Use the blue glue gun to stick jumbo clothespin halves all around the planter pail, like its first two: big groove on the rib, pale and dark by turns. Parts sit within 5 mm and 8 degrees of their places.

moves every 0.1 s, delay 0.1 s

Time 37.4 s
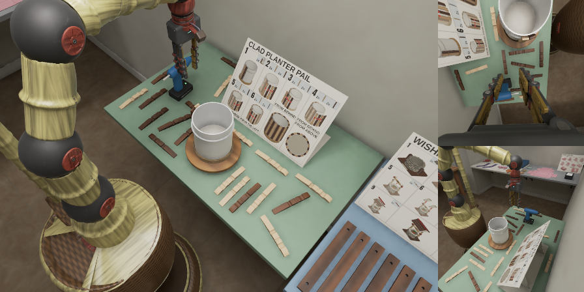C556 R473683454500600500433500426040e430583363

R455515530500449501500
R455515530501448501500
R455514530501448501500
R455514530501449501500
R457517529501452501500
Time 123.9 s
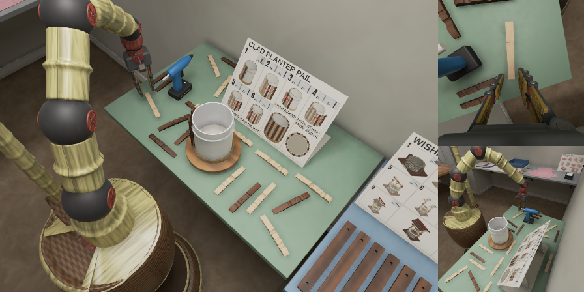C556 R425738482502600496411500455036e420602403

R501512498
R501510498
R500506498
hold
R500499499
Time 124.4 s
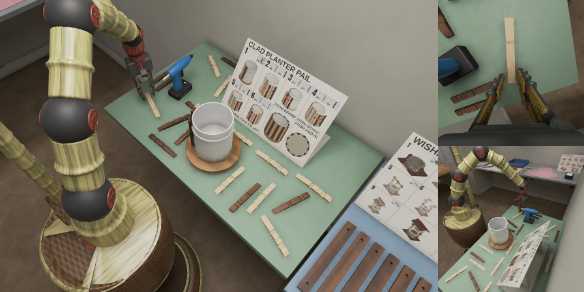C556 R425744482502600496411500455032e420605406

Re500498507
R500498499500500500484
hold
hold
hold
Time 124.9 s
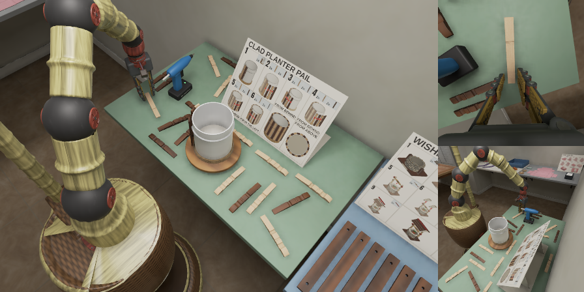C556 R425745482502600496411500455032e420604407

hold
hold
hold
hold
hold
hold
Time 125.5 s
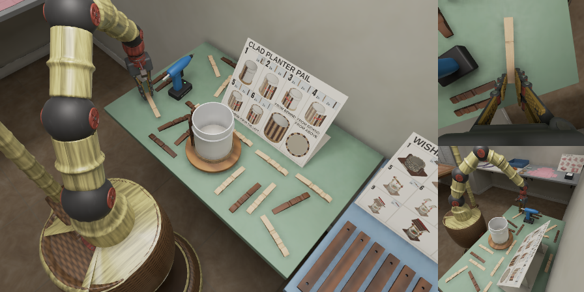C556 R425744482502600496411500455018e420604407

R501493498
R502486496499499499500
R506481488494495497500
R512481478488491493500
R519487466481487488500
R525492457475484483500
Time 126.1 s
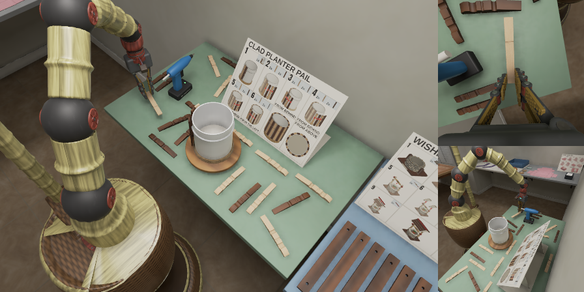C556 R427738477507599488414500449018e419602405

R529496453473482479500
R529495453474481476500
R529496451476480474500
R529495452478480473500
R530495452479480471500
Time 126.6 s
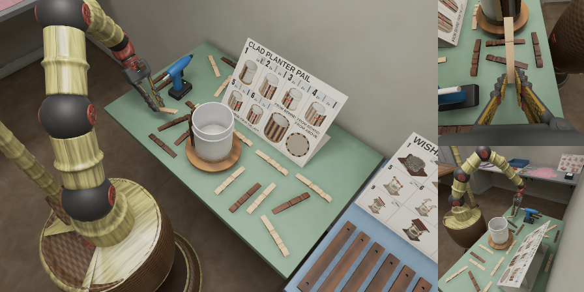C556 R441736455549576458434500425018e412608410

R530495453481481470500
R529495453484481469500
R528495455486481469500
R528496459489483471500
R528497466492486476500
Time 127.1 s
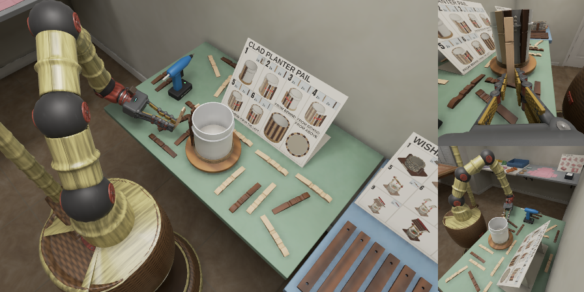C556 R457734431590525465464501407018e401619416

R523497477495491485500
R517498486498496493500
hold
R503499497
hold
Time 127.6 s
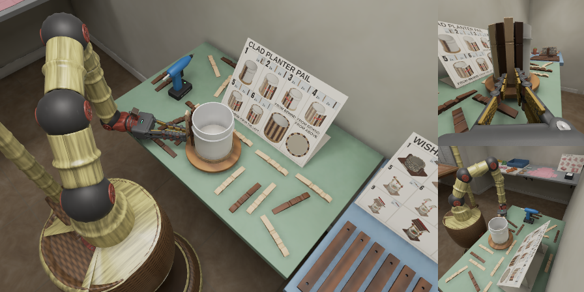C556 R467733421597501477477500403018e402629422

hold
hold
hold
R502500497
R504500497499500499500
R505501497
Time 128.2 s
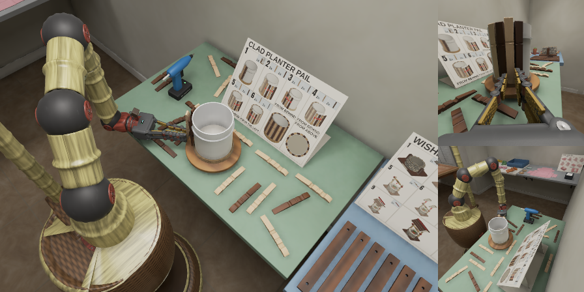C556 R468734420597500477477500403018e402630422

R505500497500500499500
R503499497
R502499498
R501499498
hold
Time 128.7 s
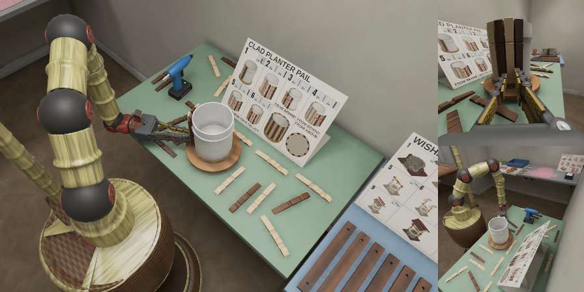C556 R469734420597499477477500403018e404631423

R501498498
hold
hold
R501499499
hold
hold
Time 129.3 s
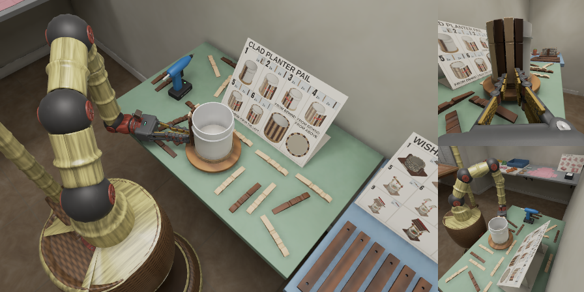C556 R470734419597499477477500403018e404631423

R501498499
R501498498
R501498498
hold
R501499499
R500499499
hold
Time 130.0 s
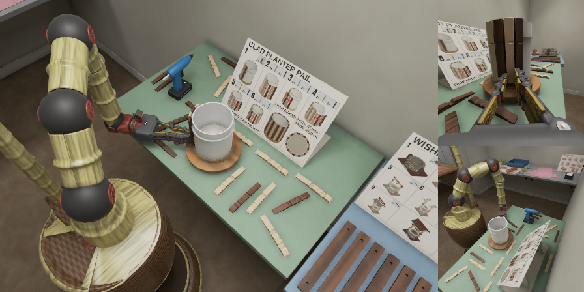C556 R470734419597499477477500403018e405631423

hold
hold
hold
hold
hold
R501498499
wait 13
R500499498500500500509
hold
hold
hold
hold
hold
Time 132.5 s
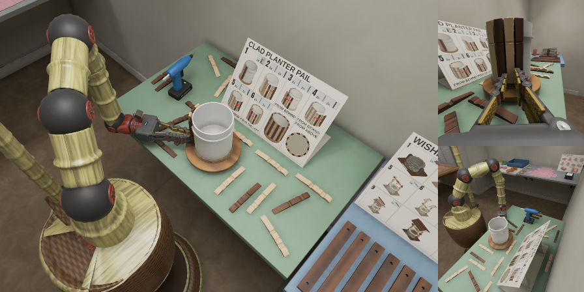C556 R470734419597499477477500403020e405631423

R500498499
hold
R499498499
R496499500
R490499501
R481499503
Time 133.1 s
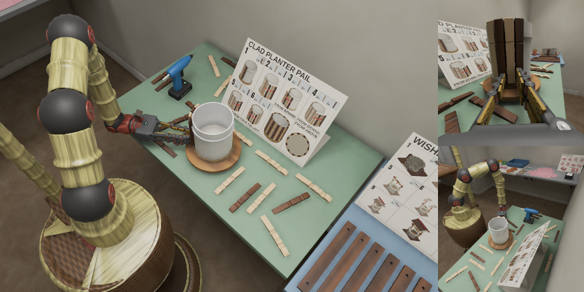C556 R470734420597499477477500403028e404631423

R476498504
R478498504
R485498502
hold
hold
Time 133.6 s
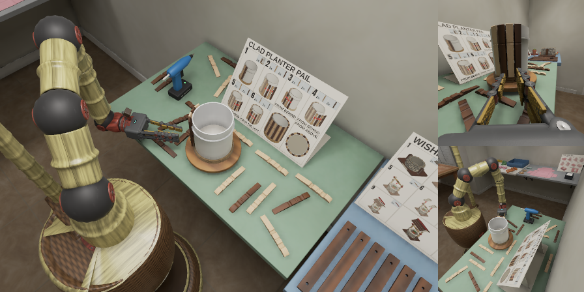C556 R460734422597499477477500403028e396632422

R501499499
hold
hold
R499490494501502504472
R499481489503506510500
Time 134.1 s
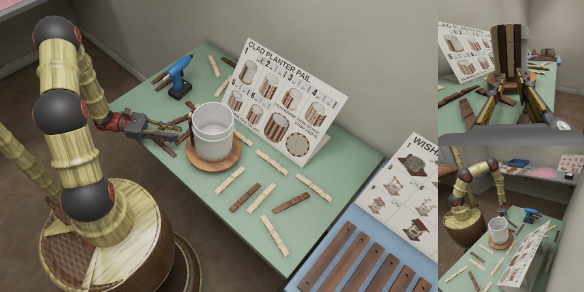C556 R460734422597499477477500403028e396632422

R498468481506511517500
R497459475508514522500
R497454472510516525500
R496452472512517526500
R497452473514518526500
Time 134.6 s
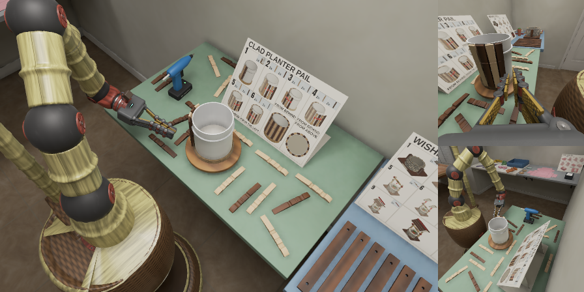C556 R458716411584536460457500410004e405601397

R500452474517520528500
R506457479520521529500
R515468489522521527500
R521479497523521525500
R525486504524520522500
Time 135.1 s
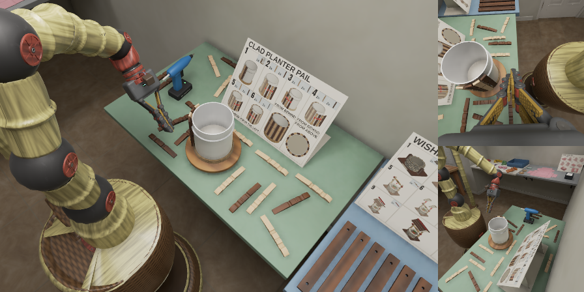C556 R462696402539583461429500430000e418578348

R527489506526519519500
R527492506526518517500
R523499505522516512500
R517508504517512508500
R508515503509508503500
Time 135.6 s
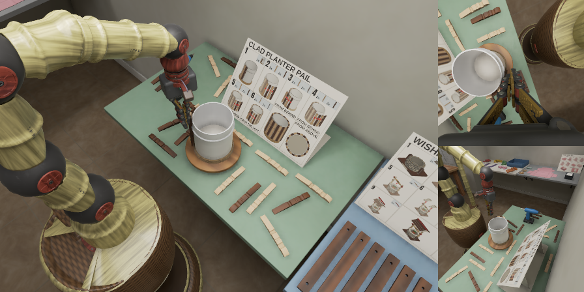C556 R474693405503600492411499454000e416577336

R501517503503506500500
R497512504500507499500
R496506504500508499500
R497501505500509499500
R497499506500511500500
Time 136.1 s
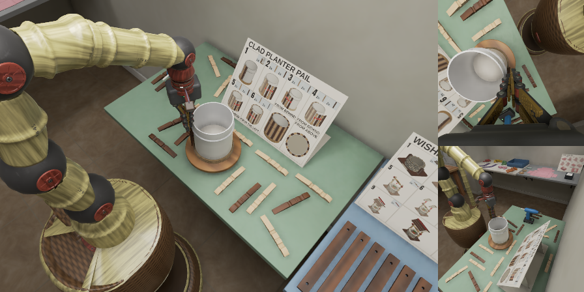C556 R476700408500600500405500468000e418577338

R498499509500514500500
R499499511500516500500
R499498512501518500500
R500498511501519500500
R500498511500518500500
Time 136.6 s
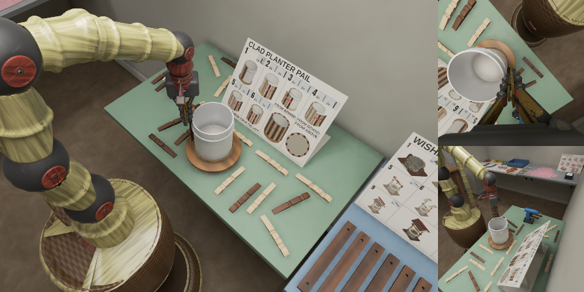C556 R475700413500600500400500493000e420578341

R501499511500517500500
R502499510501515500500
R502499507501512500500
R501498504501507500500
R500498501500504500500
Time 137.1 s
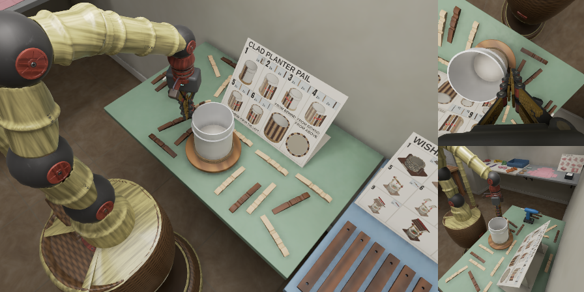C556 R475700419500600500403500524000e423578345

R500496499
R500492498
R501483497
R504474499
R513467505
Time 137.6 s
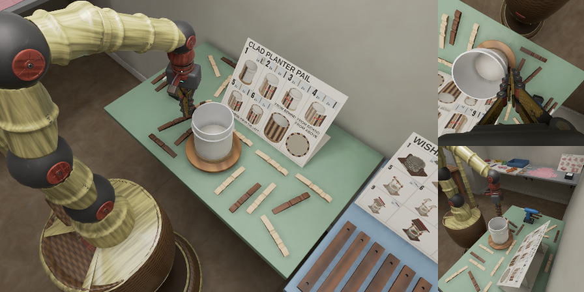C556 R475697419500600500403500526000e422578344

R523466512
R534468519
R540470523
R542471524
R538474521
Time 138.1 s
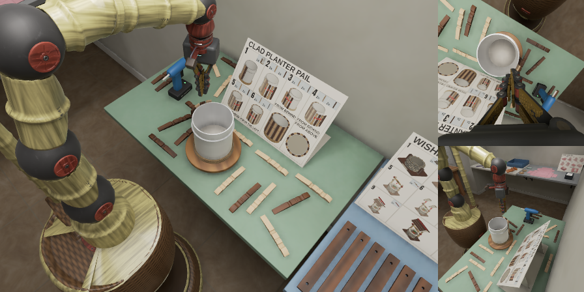C556 R491679428500600500403500526000e427578349

R528480515
R518487509
R508493503
hold
hold
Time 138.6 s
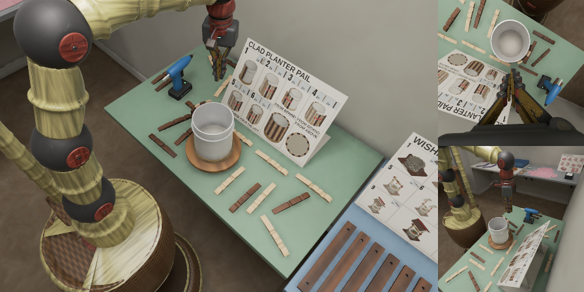C556 R501672434500600499403500525000e435580357

R501499499
R499500499500499500540
R493505498500496500500
R483511497501492500500
R469521497501486500500
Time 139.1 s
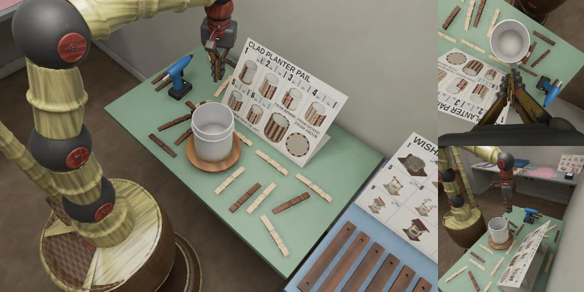C556 R500673434500600500403500523000e434580357

R458529496500481500500
R452534496500478500500
R450536496500476500500
R451537495500476501500
R451538495500477501500
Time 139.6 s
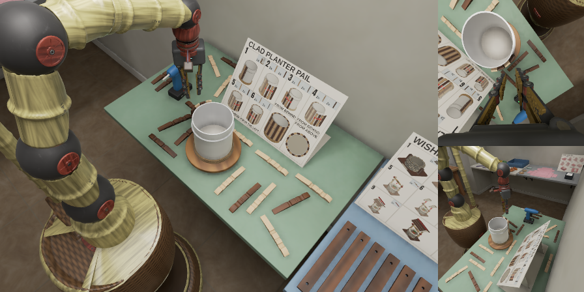C556 R476691433501600499401501485027e427579352

R453539496501478501500
R454541496501478501500e497501508
R455543495500478501500e499502513
R455543496500479501500e499504517
R456543496500479501500e498506520
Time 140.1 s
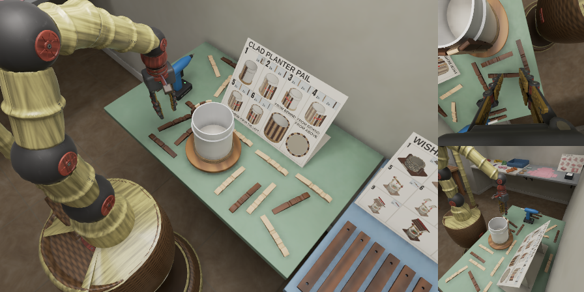C556 R452713432501600499415501447040e423579354

R459542496501480502500e498507524
R467539496501484502500e499509526
R477535497501490501500e500510526
R489525498501495501500e502508522
R496514499e503506515
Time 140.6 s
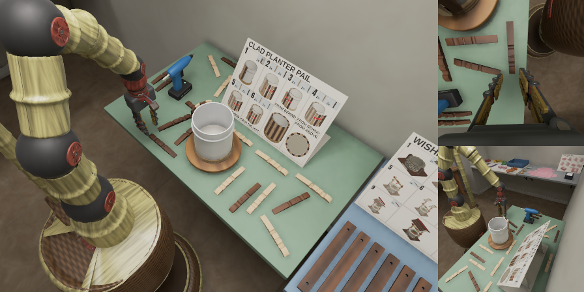C556 R435733431501600499432500427040e422583365

R500505499e502503508
Re501502504
hold
hold
hold
hold
